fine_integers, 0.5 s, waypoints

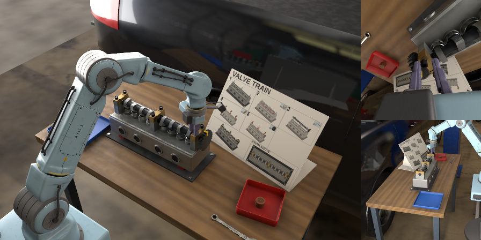R 572 -171 195, 0 -1 -100, 44 90 -1, 21. Base. Camera -224 -666 1030, 63 44 -64, 57 -82 0
57234,-17131,19469,7034,30599,-112,2103,0,0,0

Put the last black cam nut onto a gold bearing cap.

57463,-17459,19469,2323,31304,-133,2105,-3,19,1
